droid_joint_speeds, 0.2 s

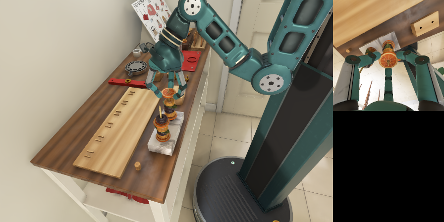R joints 39 -2 135 23 -99 153, 336 -150 999, 0 0 -100, -100 2 0, 43, tips 0 -30 152, 26 15 152, -25 14 152. Torso joints 783. Base. Camera 478 296 1356, -20 -70 -69, -94 34 -7

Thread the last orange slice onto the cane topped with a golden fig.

[-0.01, -0.15, -0.24, -0.02, 0.36, -0.14, 0.81, 0.000, 0.000, 0.000, 0.000, 0.000, 0.000, 0.000, 0.000, 0.000, 0.000, 0.000, 0.000, 0.00]
